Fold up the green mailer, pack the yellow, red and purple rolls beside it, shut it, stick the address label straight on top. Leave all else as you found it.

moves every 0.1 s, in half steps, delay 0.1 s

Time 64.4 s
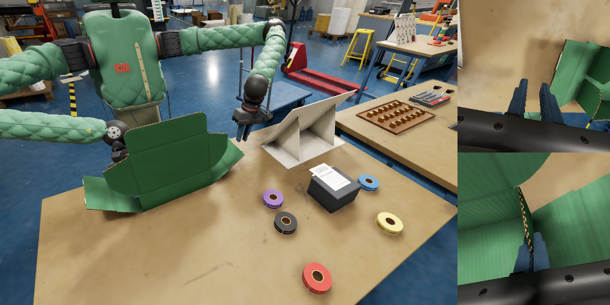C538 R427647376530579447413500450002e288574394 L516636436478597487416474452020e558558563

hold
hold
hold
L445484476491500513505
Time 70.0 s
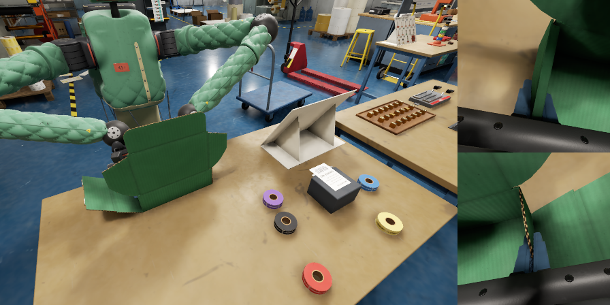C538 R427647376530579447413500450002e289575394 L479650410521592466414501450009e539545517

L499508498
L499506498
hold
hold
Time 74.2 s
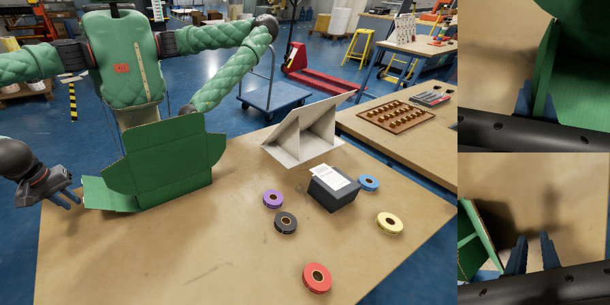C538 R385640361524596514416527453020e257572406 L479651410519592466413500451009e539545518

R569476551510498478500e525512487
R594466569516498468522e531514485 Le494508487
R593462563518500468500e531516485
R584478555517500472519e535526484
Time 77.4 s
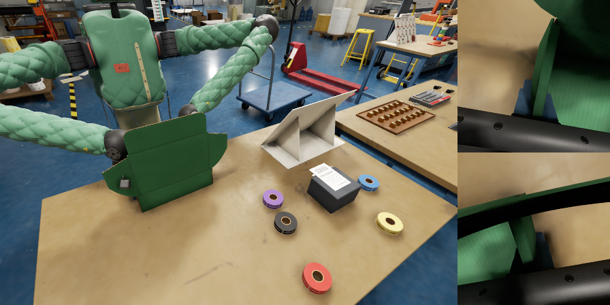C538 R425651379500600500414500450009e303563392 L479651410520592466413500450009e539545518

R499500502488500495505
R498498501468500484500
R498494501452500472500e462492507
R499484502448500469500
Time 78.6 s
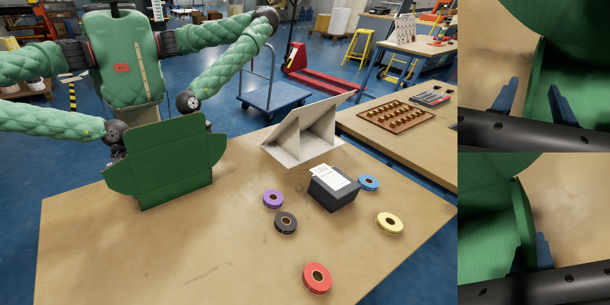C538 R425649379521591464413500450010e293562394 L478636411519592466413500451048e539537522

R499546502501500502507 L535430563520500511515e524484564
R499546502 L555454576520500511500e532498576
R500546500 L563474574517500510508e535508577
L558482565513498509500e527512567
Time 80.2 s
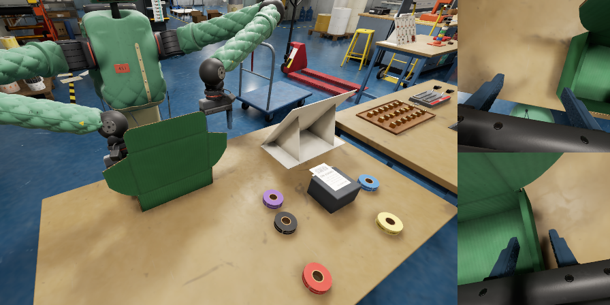C538 R424636380519592467413500450058e290554395 L493618432509598485413500450090e548532548

R438420507520500511514e461472515
R416444497520500511500e441486519
R402462486518500512509e431502520
R408476485515500508500e439506519
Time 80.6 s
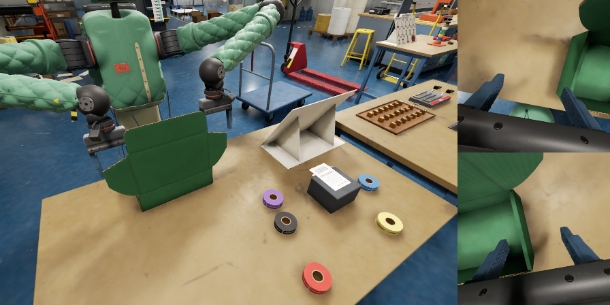C538 R413622381514596476414500450081e281549399 L493619432509598485413500450090e548532547

R428484487512500507500
R459490493
R485494498
hold
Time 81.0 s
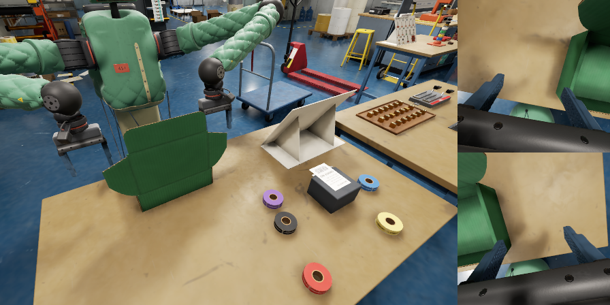C538 R398619378509598484414500449090e269550403 L492618432509598485413500450090e548532547

hold
hold
R499490502e513496494 L499490502e499498490
R501476502e513482494 L499476502e499484488
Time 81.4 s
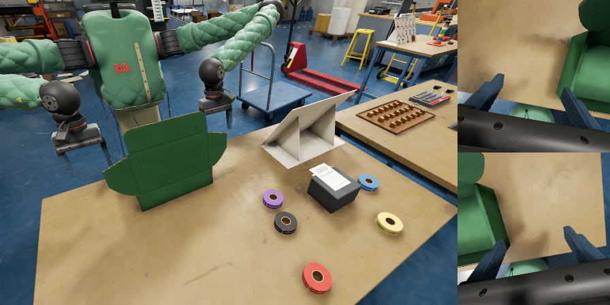C538 R398619378509598484414500450090e268549403 L492619432509598485413500450090e548532547

R501460502e513468494 L499460502e499470488
R501448504e513460494 L499448502e499462490
R499444504e511458495 L501444504e499460490
R499446502e513456494 L501446502e499458490
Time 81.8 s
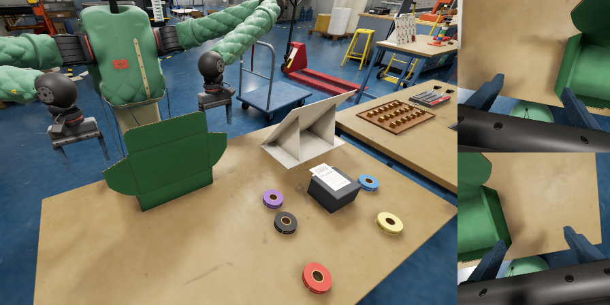C538 R398612378509598484414500450090e268543403 L492612432509598485413500450090e548526547

R499450502e513458494 L501450502e499460488
R501454502e513460494 L501454502e499462488
R501452502e513460494 L501454502e499462488
R501454502e513460494 L499454502e499462488
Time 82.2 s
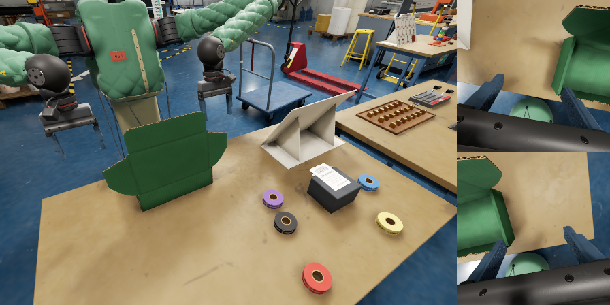C538 R398602378509598484414500450090e268534403 L492601432509598485413500450090e548516548

R499454502e513462494 L499454502e499462488
R499456502e513462494 L499456502e499464488
R499456502e513462494 L501458502e499464488
R501468502e514466492 L499468502e500468485
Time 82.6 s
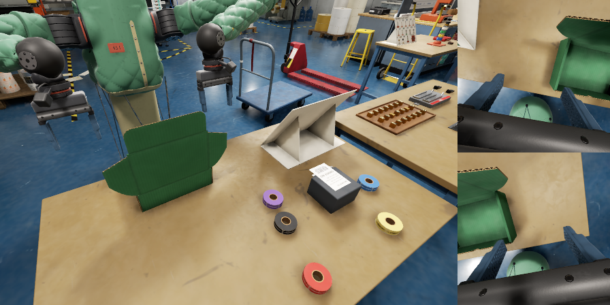C538 R398593378509598484414500450090e268525403 L492593432509598485413500450090e548507548

R501482502e514480492 L501482502e500482485
R501494502 L501494502
hold
hold
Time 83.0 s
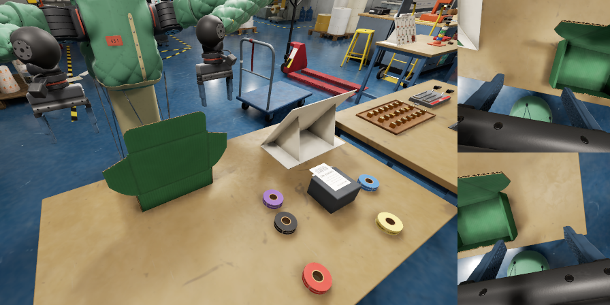C538 R398589378509598484414500450090e269520403 L493589432509598485413500450090e548502547

hold
hold
B500503499
B502509496
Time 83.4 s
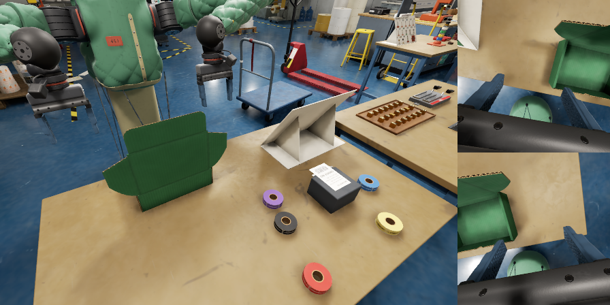C538 R398589378509598484414500450090e268520403 L493589432509598485413500450090e548502547

L501498504 B503516492
B505524488
B507531485
B509539481
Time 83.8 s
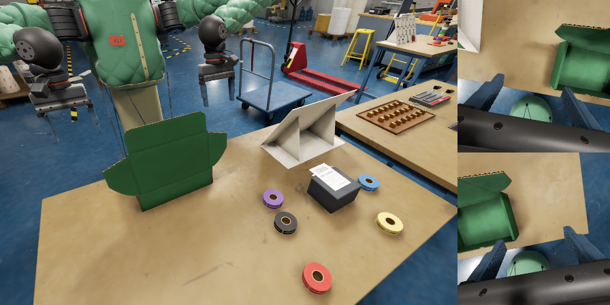C538 R400589379509598484413500451090e271520407 L495589431509598485412500452090e554502546

B510544479
B511549476
B513556473
R501496504 B514559471
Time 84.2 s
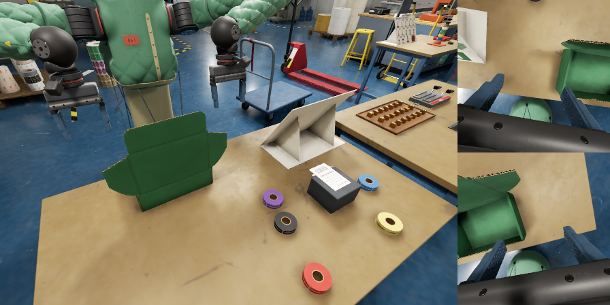C538 R406589382508598483410500457090e279520417 L504589428507598484410500457090e569502539

B515564469
B515566468
B516567468
B516567468
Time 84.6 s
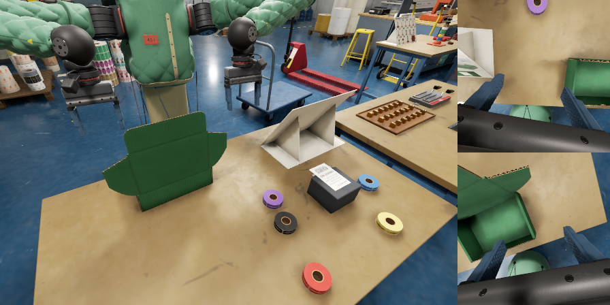C538 R416589386506598483406500466090e295520435 L518589423506598484406500466090e597502525

B516568467
B516567467
B515565468
B515563470
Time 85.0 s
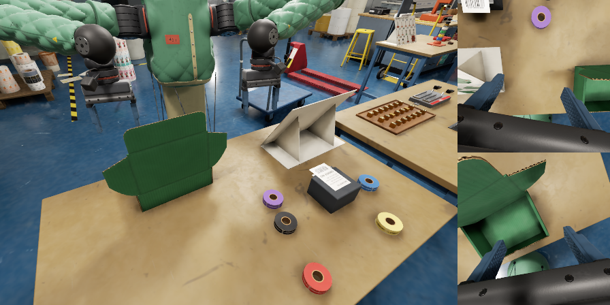C538 R425589389505598482404500473090e306520446 L530589417504598483403500474090e613502514

B514558472
B513554474
B511548477
B509542480
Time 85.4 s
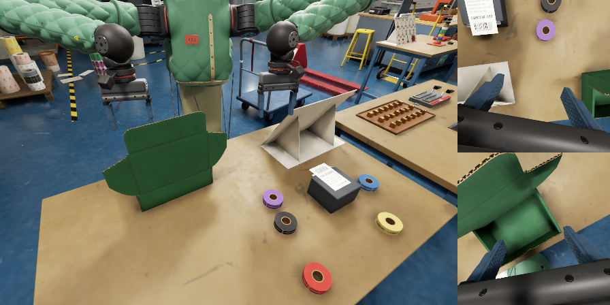C538 R434589390503598482402500481090e320520457 L541589410503598483402500482090e632502500

B507535483
B506529486
B505521490
B503513493
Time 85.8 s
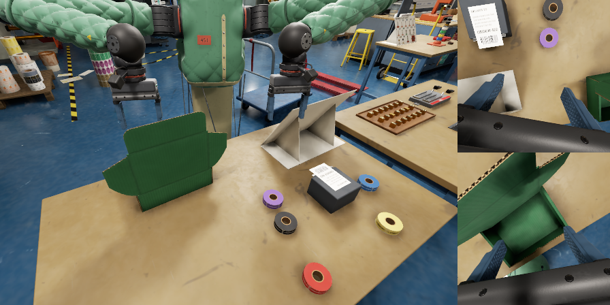C538 R440589391502598482401500487090e330520465 L548589405502598483401500487090e644502489

hold
hold
hold
hold
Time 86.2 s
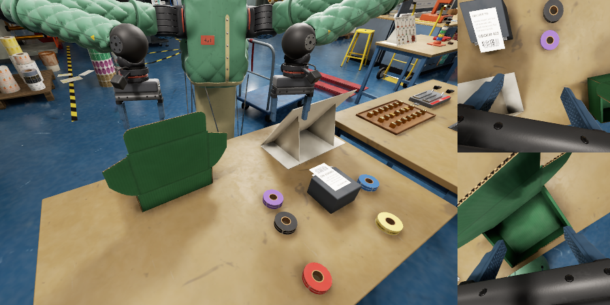C538 R440589391502598482401500488090e331520466 L548589404502598483401500488090e645502488

hold
hold
R479512493500494500494 L529510485500496500500
R452528485500486500485 L555524466500492500503
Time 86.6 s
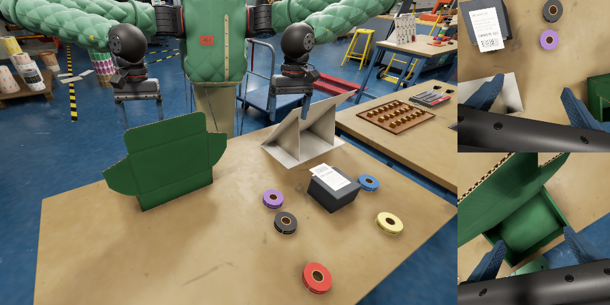C538 R440589391502598482401500488090e331520465 L548589404502598483401500488090e645502488

R424548476500480500500 L583538447500488500500e514538498
R413556471500476500484 L595544438500486500504e512536497
R404560469500474500500 L607548430498484501500e509536495
R404560469500472500490 L609550429498484501505
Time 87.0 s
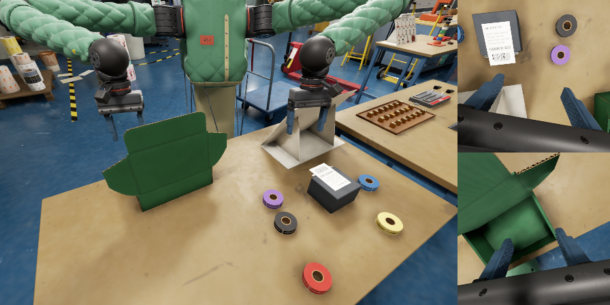C538 R427598386504598482403500475066e324526472 L563596394503599483402500481090e649508490

R404560469500472500500e477532523 L611550429500484500500
R408558470501474502494 L609550431499484498500
R421548473501478502500 L607548430498484499500e490538474
R436538481500482500500 L609550429498484499503e487540470
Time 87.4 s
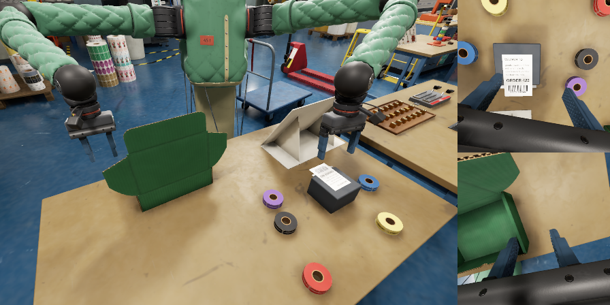C538 R407611380508598484410500456050e317533479 L585607379505599484405500470095e651516489

R464520490 L609548429498484501500e481540464
L607552432500484500500
L606552432499484498500
L604556433498484499500
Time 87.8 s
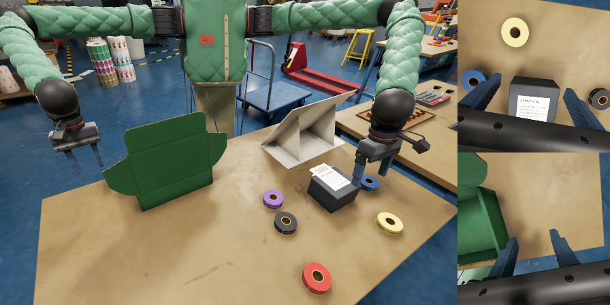C538 R398616377509598485414500449050e315535482 L610619363507599485409500458098e648525484

L586554444498486499500e465554452
L563546459498488501503e464542454
L531524479e472526466
Le481518478
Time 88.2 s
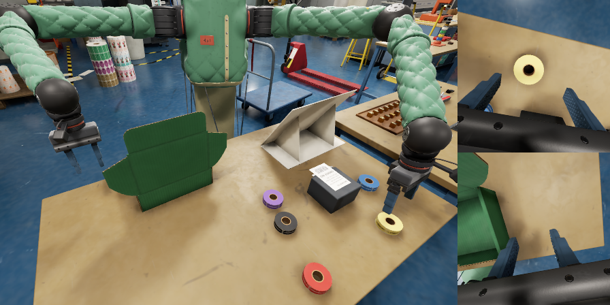C538 R399616376509599485414500450050e315535482 L625629352508599486413500450098e645531479

hold
hold
hold
hold
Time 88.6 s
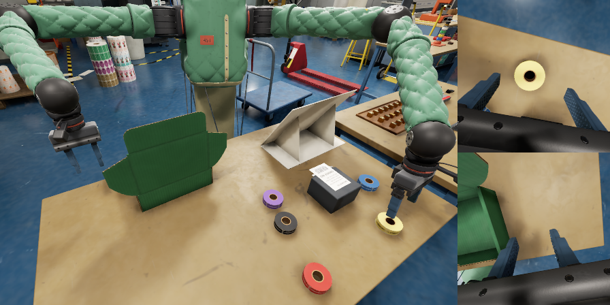C538 R399616377509598485414500450050e315535482 L626630352508599485414499449101e645532478

hold
hold
L503496503
hold
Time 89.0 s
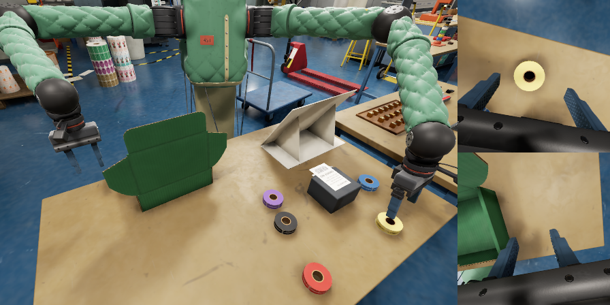C538 R399616377509598485414500450050e315535482 L626630351508599485414499450101e645532478

hold
hold
L501532504
L502568506499498498500
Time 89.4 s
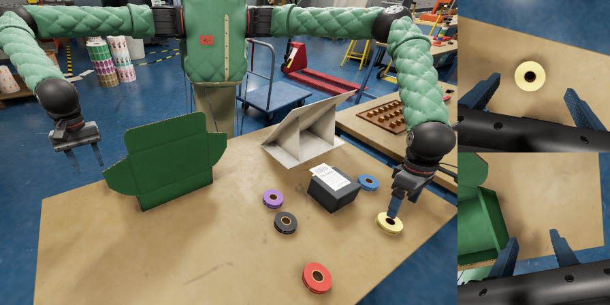C538 R399616377509598485414500450050e315535482 L626632351508599485414499449101e645533478

L502590508
L504584505e475554472
L504562505e476542474
R501496504 L499536504500500500460
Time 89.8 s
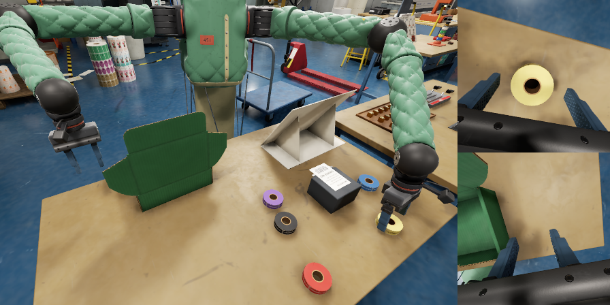C538 R399616376509599485414500450050e315535481 L627648352509598485414500449101e643540476

L499514504500500500460
L501502504500500500460
L502496501500500500460
L501498502500500500460
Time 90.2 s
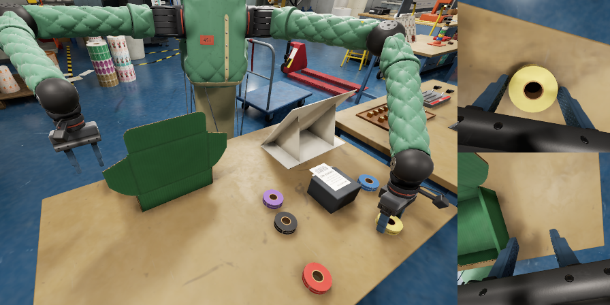C538 R399616377509598485414500450050e315535482 L627651353509598485414500449067e642542475

L501498502500500500490
L501492504500500500490
L501464502500500500490
L499428502e496476499
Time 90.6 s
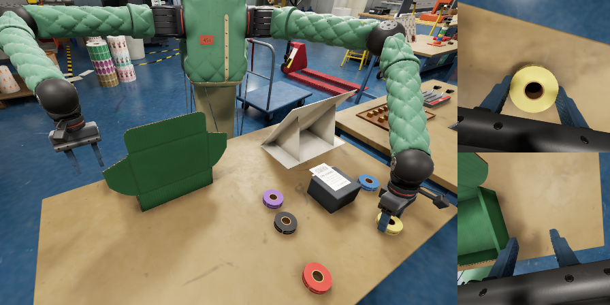C538 R399616377509599485414500450050e315535482 L627650352509599486414500449065e643542475

L486392508e499452504
L464380521e502448508
L430396532e500452506
L399430548500500500500e494460500
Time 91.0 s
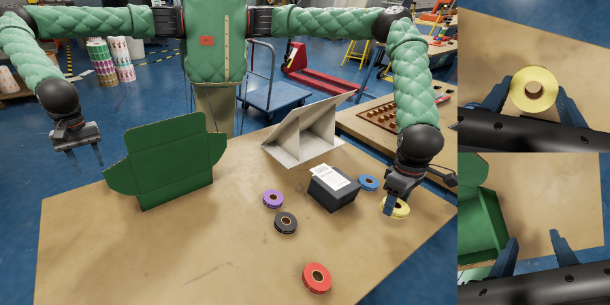C538 R399616377509598485414500450050e315535482 L620628356509598485414500449065e646529480

L380466555e484470488
L373482557
L371490558
L371492560e471486473
